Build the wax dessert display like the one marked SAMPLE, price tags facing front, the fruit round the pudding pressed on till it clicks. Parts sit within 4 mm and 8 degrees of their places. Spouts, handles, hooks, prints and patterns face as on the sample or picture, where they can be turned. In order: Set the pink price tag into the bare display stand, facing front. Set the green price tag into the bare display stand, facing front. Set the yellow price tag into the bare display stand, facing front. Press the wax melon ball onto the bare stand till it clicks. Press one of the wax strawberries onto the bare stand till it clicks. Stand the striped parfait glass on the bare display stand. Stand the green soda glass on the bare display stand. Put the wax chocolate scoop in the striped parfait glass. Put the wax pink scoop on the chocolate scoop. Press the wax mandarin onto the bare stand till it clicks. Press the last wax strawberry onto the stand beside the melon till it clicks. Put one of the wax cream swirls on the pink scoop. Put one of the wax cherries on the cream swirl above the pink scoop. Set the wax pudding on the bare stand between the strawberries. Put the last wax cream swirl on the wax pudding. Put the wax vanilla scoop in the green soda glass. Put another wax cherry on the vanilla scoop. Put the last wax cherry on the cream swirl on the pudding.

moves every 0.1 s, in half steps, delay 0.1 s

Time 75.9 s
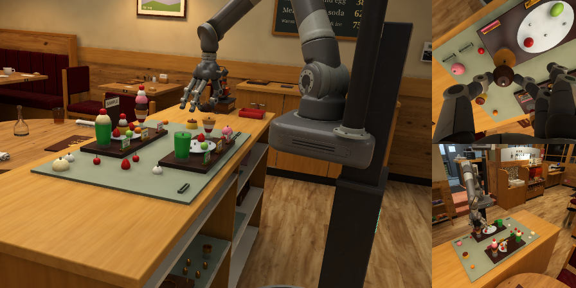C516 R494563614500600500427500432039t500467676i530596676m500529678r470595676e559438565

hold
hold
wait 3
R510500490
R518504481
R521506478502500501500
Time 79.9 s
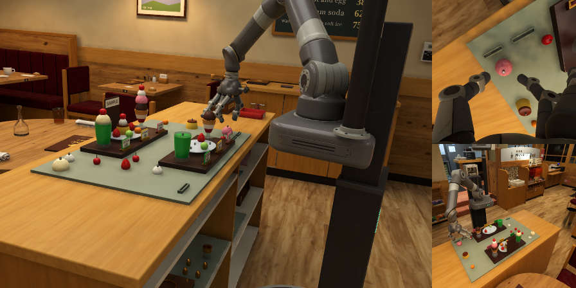C516 R519584655500600500426500432057t500459676i530624657m500539678r470625657e564455589

hold
hold
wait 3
R500506500
R500518500
R501532498498498499500
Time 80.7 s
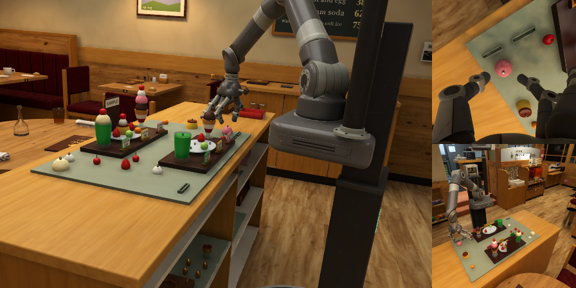C516 R519585655500600501426500432057t500459676i530624657m500539678r470625657e564455590

R501542498
R500540500
R500532500t500504500m500495500
R500516500t500505500
R500506500m500495500
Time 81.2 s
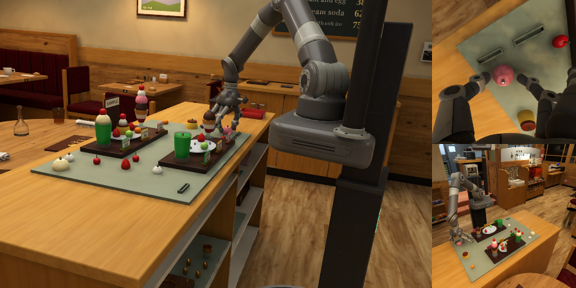C516 R519595654501600500427500432054t500460676i530624657m500537678r470625657e562460594

Rt500505500m500494500
Rt500505500m500494500
Rt500505500m500495500
Rt500505500m500494500
Rt500502500i500500501m500495499r500499501
Rt500505499i500497503m500490497r500494505
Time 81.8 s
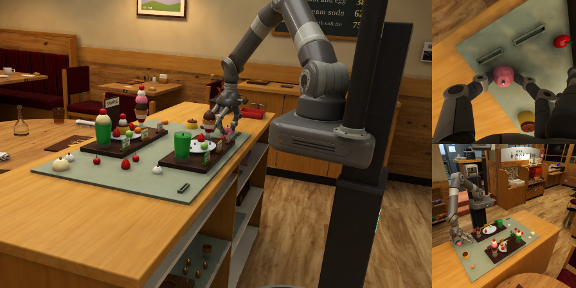C516 R519595655500600500427500432041t500466676i530624657m500530679r470625657e562461594

Rt500509497i500493506m500485495r500493506
Ri500493506m500485495r500493506
Rt500511497i500492506m500484495r500492506
R500490500i500492506r500492506
R500476497i500492506r500492506
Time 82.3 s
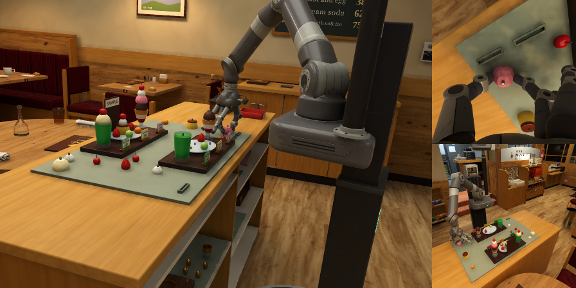C516 R519595655500600500427500432039t500467676i530616664m500529678r470615665e562461594

R498454496i500492505r500492505
R494436491i500492505r500492505
R488416479i500492505
R480404466i500492505r500494503
R469404451
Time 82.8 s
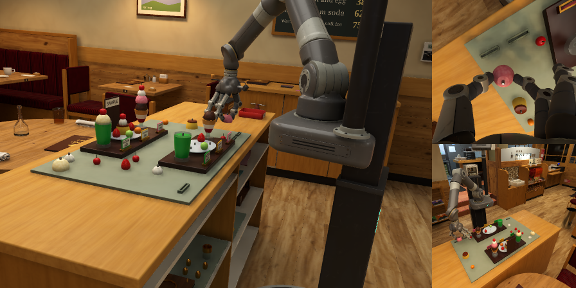C516 R517578651500600500427500432038t500467676i530604672m500529678r470604672e564453587

R462412439r500496502
R456422430r500495502
R452432422497500500500
R446444413
R445458412r500498501e496476453
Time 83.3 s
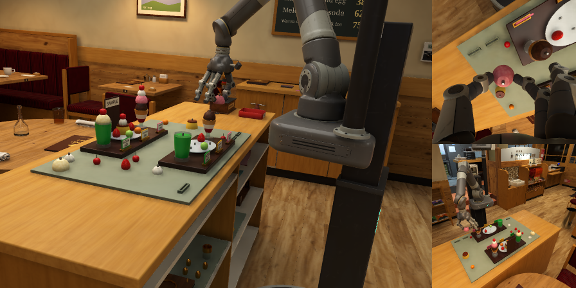C516 R506556632499600500427500432038t500467676i530599675m500529678r470596675e564440570

R447478419e494484467
R458496431
R472512453
R484522474
R494518491
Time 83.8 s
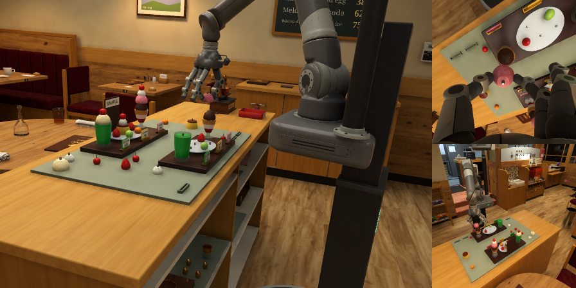C516 R494553614500600500427500432038t500467676i530599675m500529678r470595676e562436560

hold
R500500500
hold
hold
hold
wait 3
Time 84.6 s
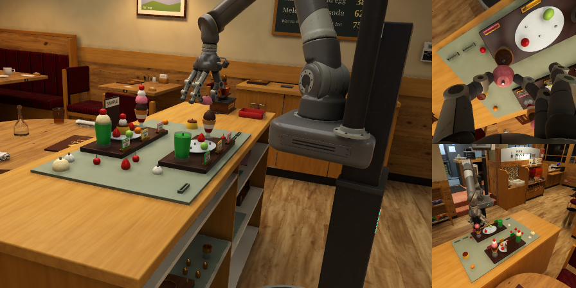C516 R494555613500600499427499432038t500467676i530599675m500529678r470595676e561436561

R509502491
R517504483503500500500
R519506479
R517510480
R511512488
